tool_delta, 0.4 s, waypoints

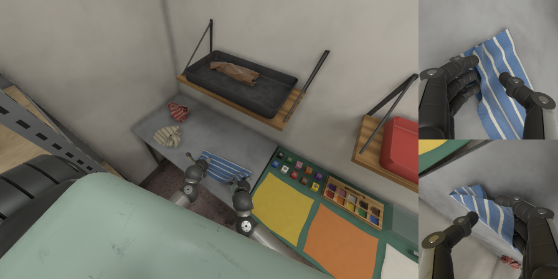R 159 773 281, 15 77 62, -80 46 -38, 28, tips 0 -23 145, 23 18 146, 0 22 147, -23 19 146. L -36 776 389, 12 78 61, 81 -43 40, 31, tips 0 24 145, 23 -22 147, 0 -24 147, -23 -18 146. Base. Head 23 54. Camera 814, 0 81 58, 100 0 0

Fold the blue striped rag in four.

R498498497500500500507t500496500i500507501m500504500r500507500 L501503498500500500504t500503500i500496500m500499499r500492500 B500500500 E499500
